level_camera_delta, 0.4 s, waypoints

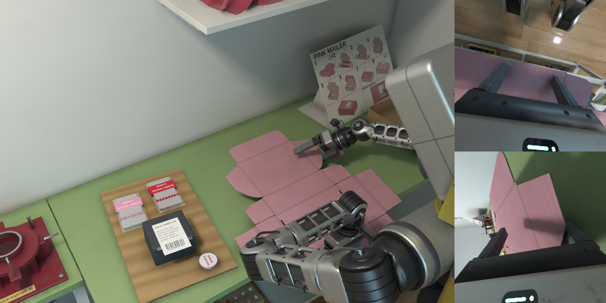R 244 1000 1209, -83 56 4, 54 77 35, 100. L 305 1066 838, 0 100 -1, -84 0 -54, 90. Base. Camera 1060, -1 63 78, 100 2 0

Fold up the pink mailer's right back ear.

R500500500 L490459514509499506499 B500500500
